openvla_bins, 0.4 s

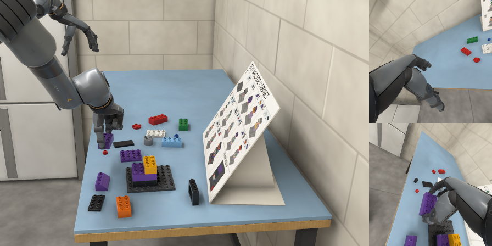R -221 43 1233, -3 92 40, 24 -38 89, 36, tips 14 11 124, 27 83 125, 6 44 64, -13 42 57. L -368 -257 1533, -2 92 39, -79 22 -57, 96, tips 17 13 122, 29 -106 123, 6 -107 125, -18 -107 121. Base. Camera 617, 2 -92 -39

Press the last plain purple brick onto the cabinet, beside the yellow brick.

171 93 111 127 126 129 55 128 128 128 128 128 128 128 128 128 128 129 127 128 128 128 128 128 128 255 128 128 128 128 128 128 128 128 128 128 128 128 128 128 128
